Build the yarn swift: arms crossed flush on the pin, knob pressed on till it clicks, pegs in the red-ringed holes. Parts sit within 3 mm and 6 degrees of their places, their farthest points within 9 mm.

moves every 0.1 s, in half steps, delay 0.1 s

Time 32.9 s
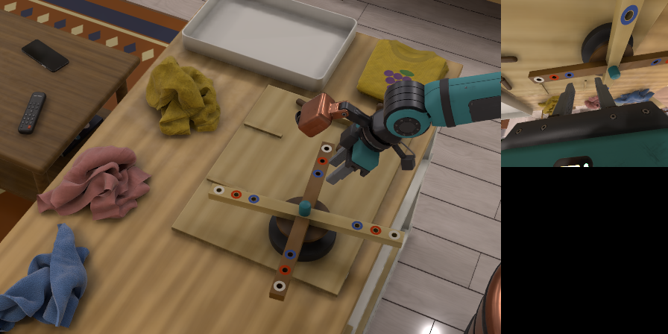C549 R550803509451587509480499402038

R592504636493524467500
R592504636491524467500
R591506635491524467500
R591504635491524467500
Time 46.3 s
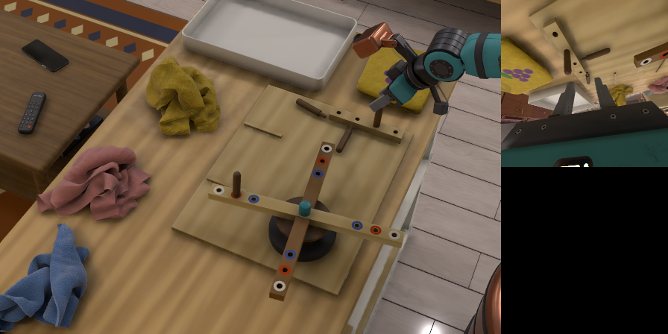C549 R580805560454583530444499417038

R514526521
R507518510
hold
R501502502
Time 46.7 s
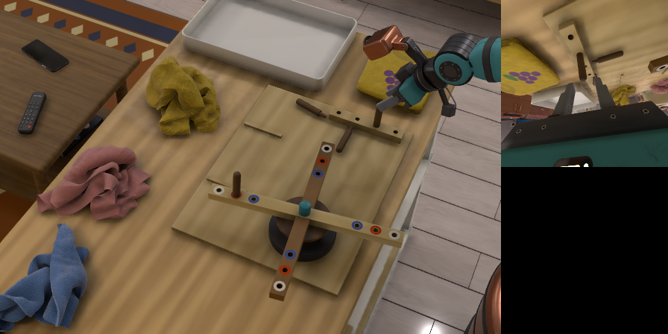C549 R584810565451581531446500416038

hold
hold
hold
R497514503
R491532505
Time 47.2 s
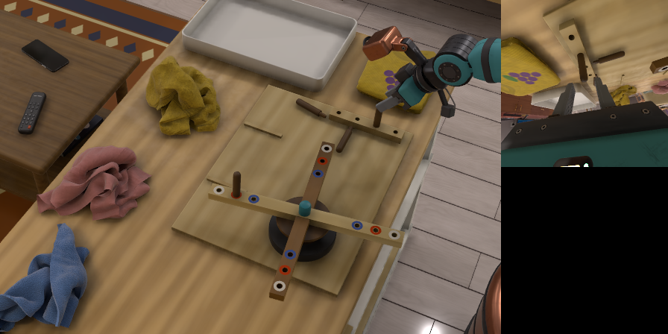C549 R583811565451581531446500416038

R486548508
R482554511
R484548511
R490538507
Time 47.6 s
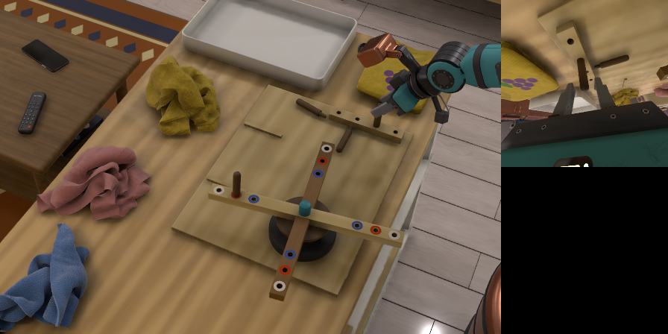C549 R581818567451581531446500416038

R493524504
R498510501
hold
R502498499500500500462
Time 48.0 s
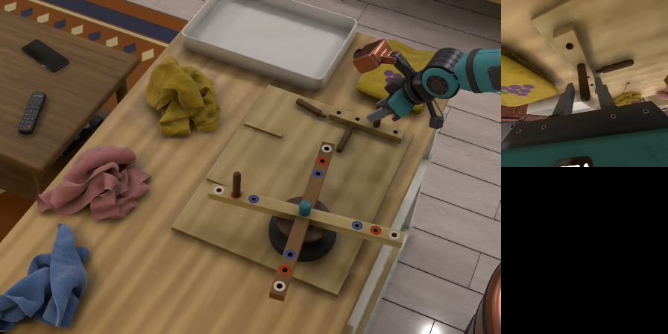C549 R580822568451581531446500416038

hold
hold
hold
hold
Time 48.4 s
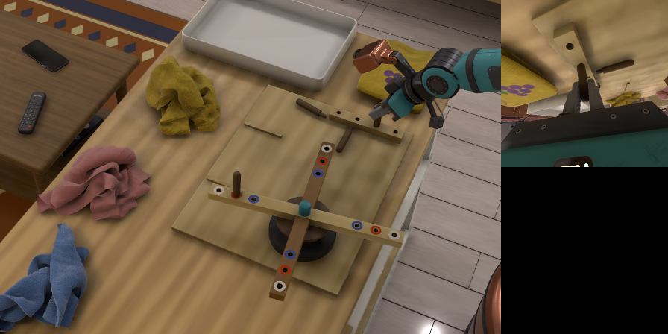C549 R580822568451581531446500416015

hold
R501472498
R498448494
R486420471502494501500
R471410442500490500500
R453418405500484500500
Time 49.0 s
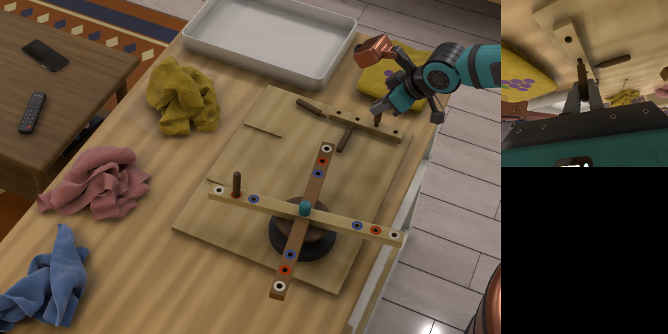C549 R579816567451581531446500416015

R440434380500480500500
R433452363500476500500
R429462358501474502500
R428468354498474501500
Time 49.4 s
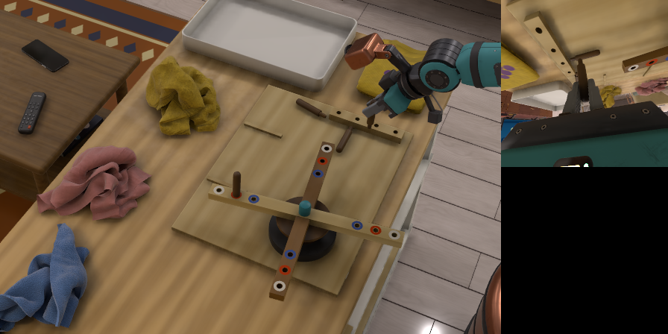C549 R571806552449581527454501411015

R428468354498474501500
R428470352498476501500
R428470352498476501500
R428470352498474501500
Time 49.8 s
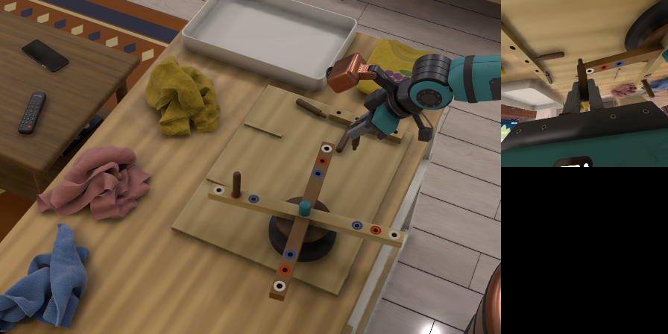C549 R560801530446581521465501406015

R428468354498474501500
R426470354498474501500
R426470354498474501500
R428470352498474501500
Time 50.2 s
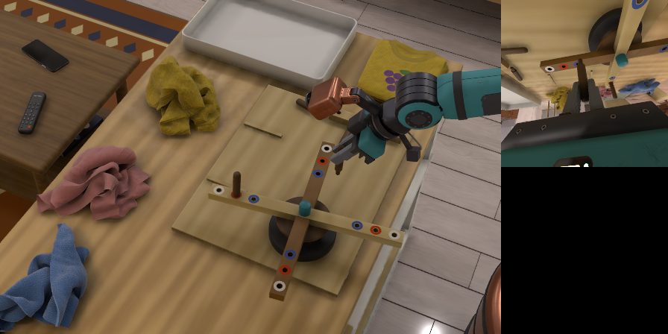C549 R550797511444582514476501403015

R428470352498474501500
R428468352499476502500
R428470354499476502500
R428476354498476501500
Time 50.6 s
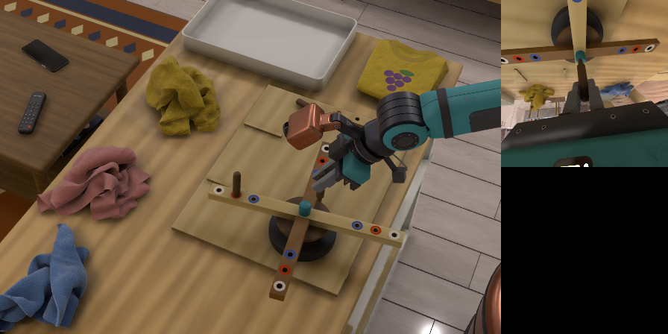C549 R538792487443582506490501400015

R431486355498474501500
R437512370498476501500
R447538390498480501500
R465558425
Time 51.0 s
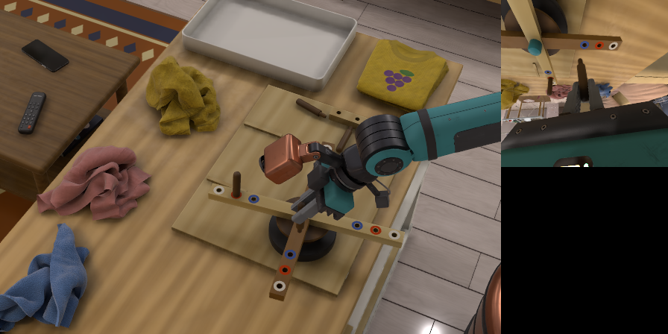C549 R527790466442582499503500400015

R477562454498492501500
R490552478
R497536490
R499522498
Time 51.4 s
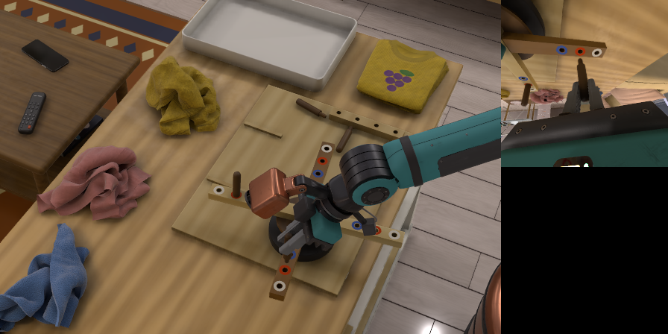C549 R522798456442581495509500400015

R502512499
hold
hold
hold
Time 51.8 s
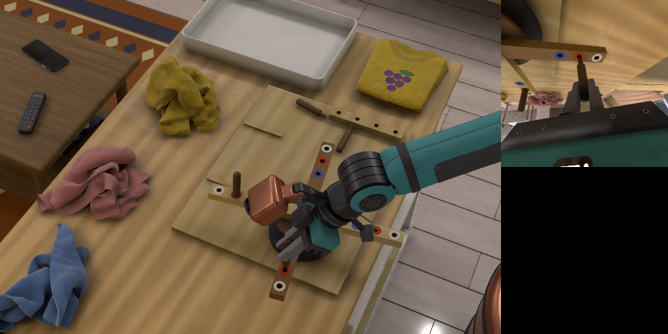C549 R522802455442581495509500400015

hold
hold
hold
R501496504
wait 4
R502506499
R502514499
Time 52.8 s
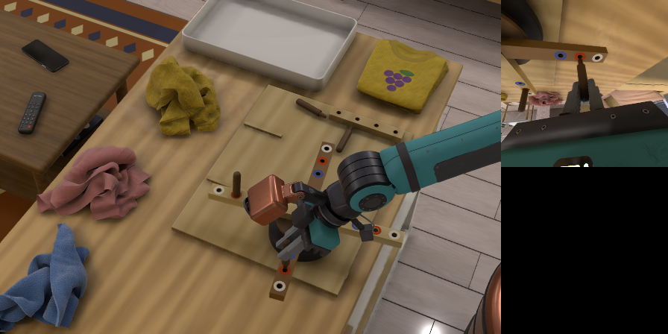C549 R522802456442581495509500400015

R502520499
R502522501
R502520501
R502522501
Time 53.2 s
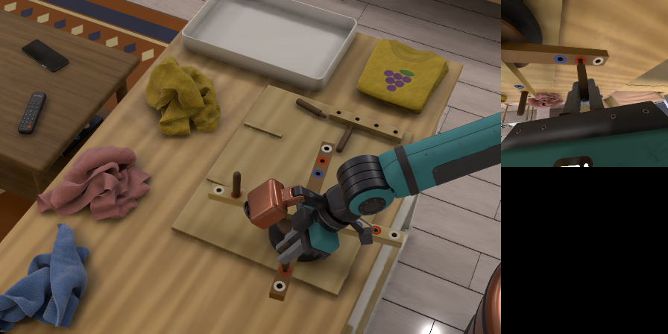C549 R522804455442581495509500400015

R501522502502500499500
R501522502
R501518502
hold
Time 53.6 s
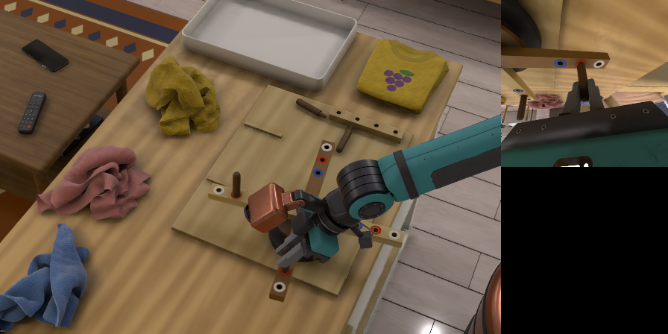C549 R522807455442581495509500400015

hold
hold
R502500501
R502496501500500500515
hold
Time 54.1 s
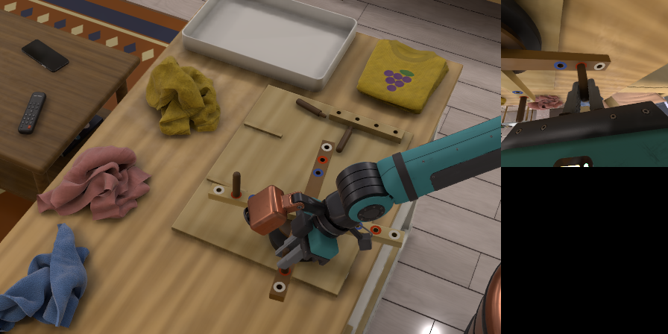C549 R522808455442581495509500400015

hold
hold
R504492501
R511474501
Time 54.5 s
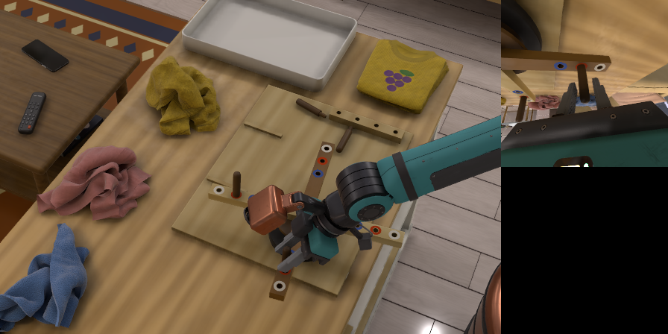C549 R522808456442581495509500400030

R520452505500500500508
R532428524501504496500
R541418551500508492500
R538440591500514485500
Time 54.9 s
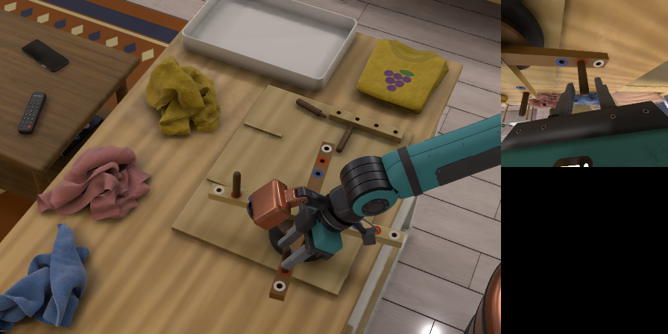C549 R524803456442582495509500400038

R530470622500520479500
R521502644501522475500
R516522653500524471500
R514530656500526471500
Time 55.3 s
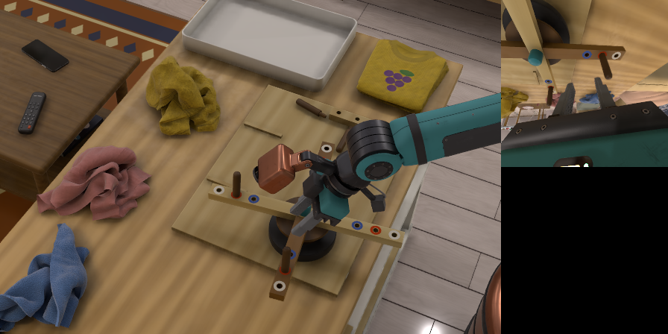C549 R529796471450586499500500400038

R514530656498526471500
R514532656498526471500
R514532656498526471500
R512532656496526472500
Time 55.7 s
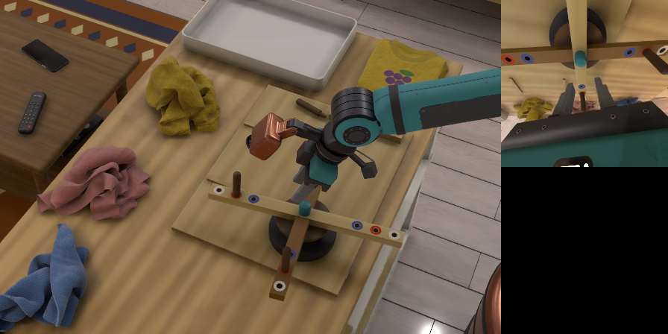C549 R531801494463593504488499401038

R512532654496526472500
R512534654494526472500
R514532654494526471500
R514532654492526471500
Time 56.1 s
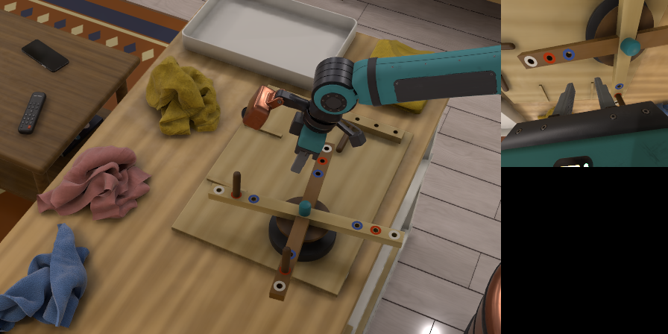C549 R532805515476597505476499403038

R513532652492526471500
R513532650491526474500
R513532650491526474500
R513530650489526474500
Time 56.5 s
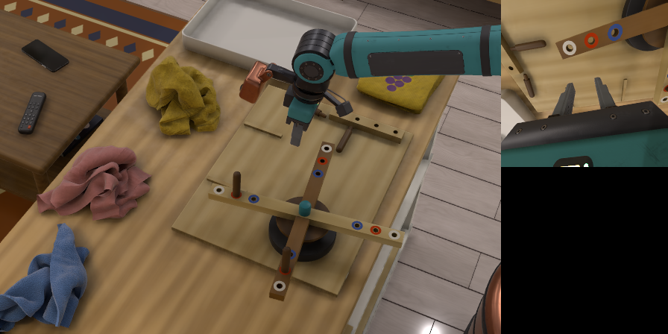C549 R534811541493600503461500408038

R512530648489526474500
R511530646487526475500
R511530644487526477500
R512530634488524478500
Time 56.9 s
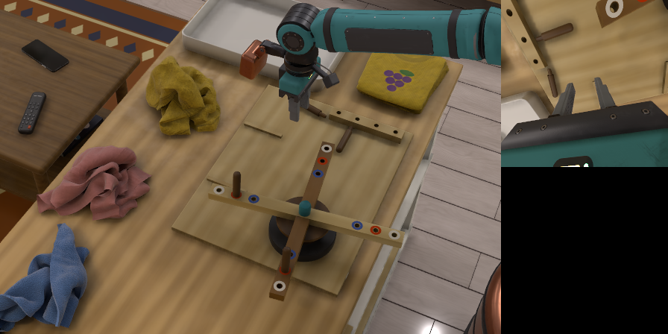C549 R536816563506600496449500414038

R512532619488520480500
R513534592489516484500
R512534565492512488500
R511530539496508493500
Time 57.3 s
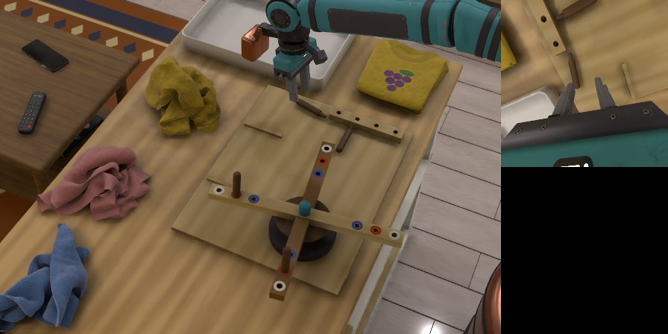C549 R538821582516598488439500421038

R509520518
R508514506
hold
R504502499500500500500
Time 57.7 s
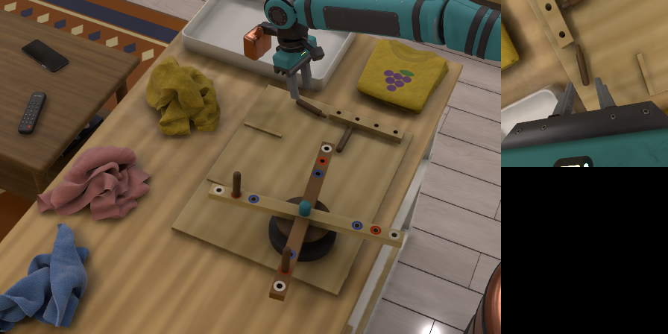C549 R539826588519597485436500423038

hold
R501498498
hold
hold
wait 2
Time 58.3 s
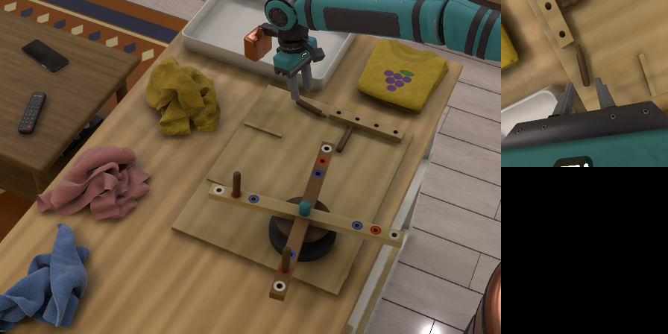C549 R539826588519597485436500423038

R501496496
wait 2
R504508493
R508522490
R511534487
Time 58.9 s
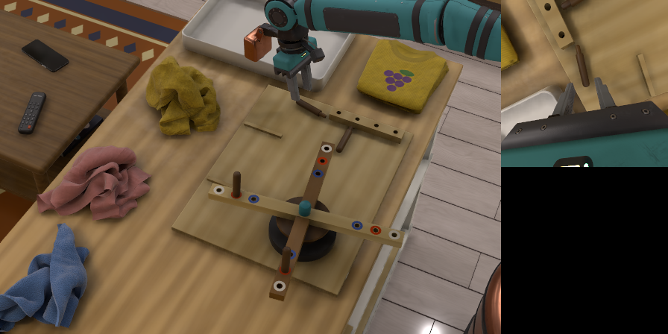C549 R539826587519597485436500423038

R513538488
R512532490
R510524491
R507514494
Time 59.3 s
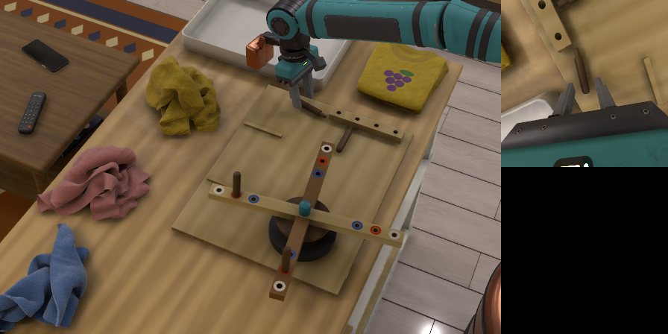C549 R541832586519597485436500423038

hold
hold
R503498497500500500462
hold
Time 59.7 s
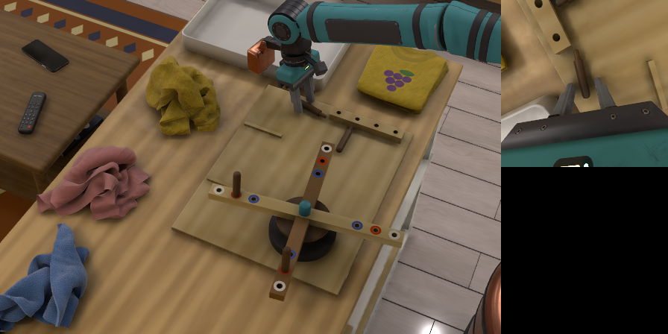C549 R541834585519597485436500423038

hold
hold
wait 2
R502472499
R502444499
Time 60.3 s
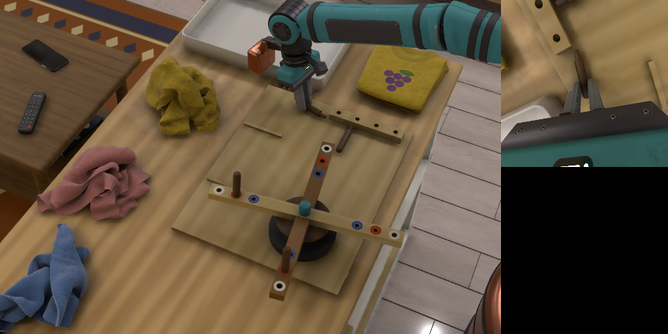C549 R542834585519597485436500423014

R502402499
R501372496
R505356482504494505500
R509356466510486512500
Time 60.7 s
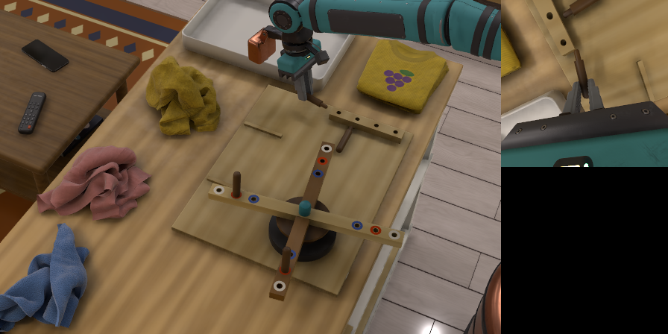C549 R542824585519597485436500423015

R518386445514476521500
R523420431518470528500
R526456420519464532500
R524478414520464534500
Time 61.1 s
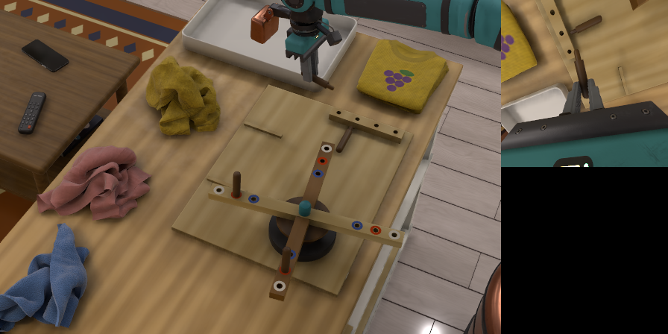C549 R543806580513599490442500418015

R524486413518462536500
R523490411517462539500
R525488410515462539500
R524488408513462540500
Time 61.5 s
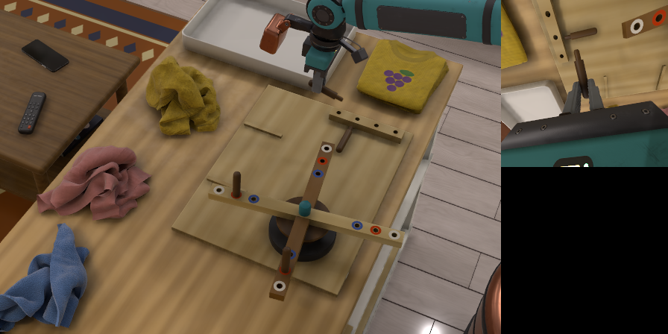C549 R546802566494600503461500408015

R524488406509462541500
R524488406507462540500
R524488406505462540500
R523486404503462541500
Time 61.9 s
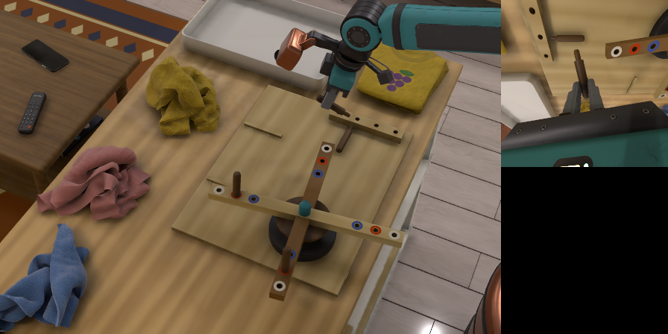C549 R550801552473596505481500402015

R525486404501462541500
R525486404499462542500
R525486404499462542500
R525486402497462540500
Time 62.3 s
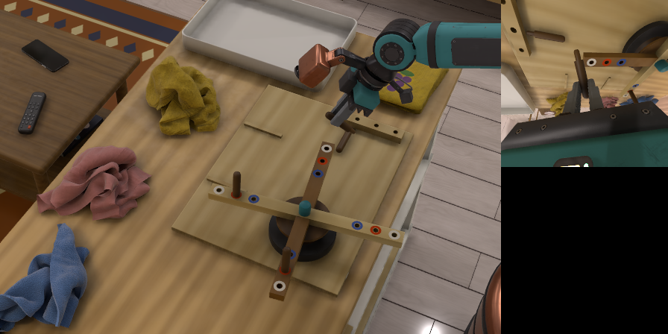C549 R553799538453588499501500400015

R527484401495462541500
R529484401490462540500
R529484401488462541500
R528484399486462539500
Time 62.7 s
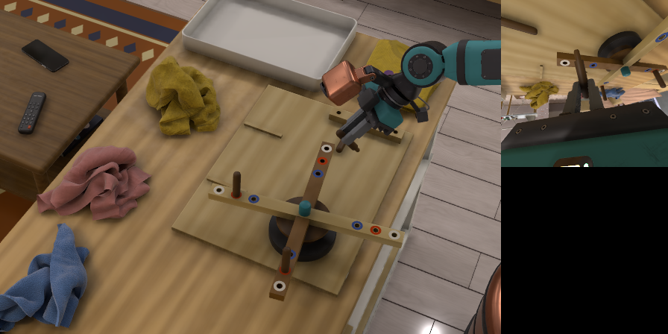C549 R556798523436576487521501402015

R528482399486462539500
R530482398483462538500
R532480398481460536500
R532480398479460537500
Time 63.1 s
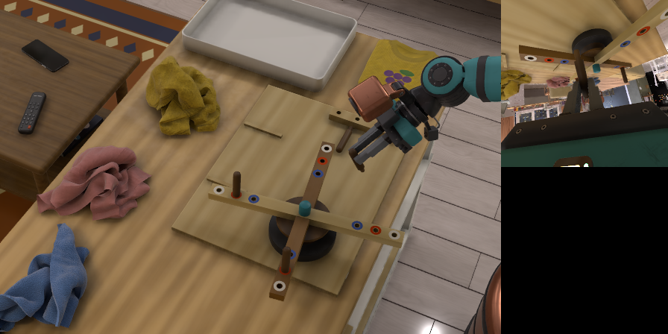C549 R560796508427561469539501408015

R534482397477460536500
R534482399476460534500
R533490404476462532500
R532500412476466527500
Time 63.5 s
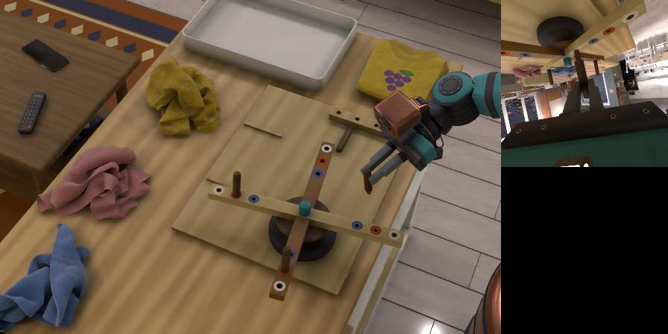C549 R565794493425543449557500418015

R526516429479472522500
R520530447483478515500
R514532467488486510500
R508530483
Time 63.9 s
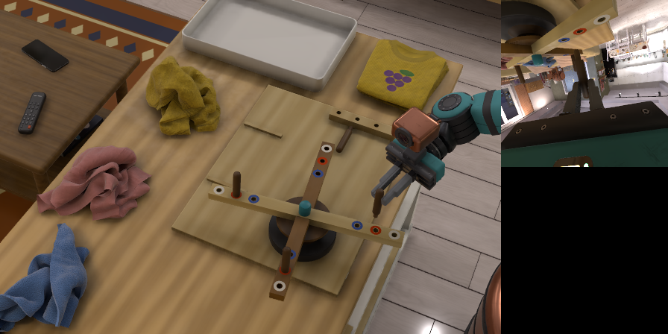C549 R569795481430527434569501427015

R504518493
R503510497
hold
hold
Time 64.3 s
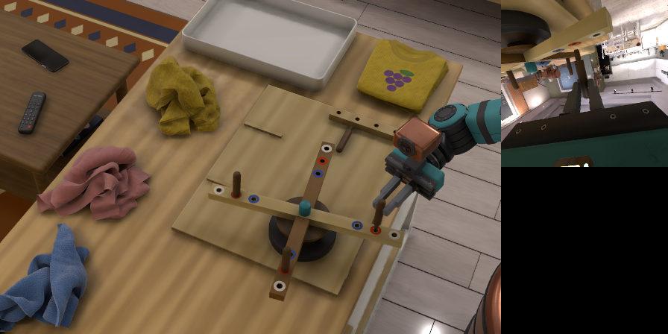C549 R570799479432524431571500430015

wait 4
R502500501
hold
hold
hold
